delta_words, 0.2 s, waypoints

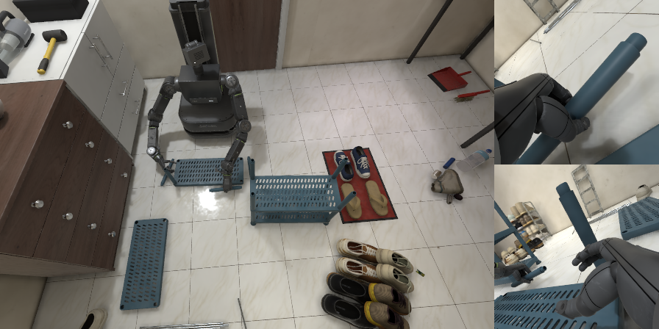R -570 1428 789, 95 30 -7, -4 -11 -99, 54, tips 12 6 104, 20 73 105, 5 73 105, -8 33 55, -18 33 50. L -199 1520 642, -8 99 -7, -2 7 100, 0, tips 16 -30 103, 16 -46 105, 5 -40 103, -8 -36 47, -18 -35 42. Base. Camera 1559, -3 87 49, 100 3 0

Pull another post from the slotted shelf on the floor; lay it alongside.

R left 40 up 3 near 36 tipaway 3 cw 6 tipright 10 open 1m500500500r500500500l500500500 L left 1 down 24 away 1 tipright 5 close 1t502479491i501514494m500502498r500500500l501500500 B500500500
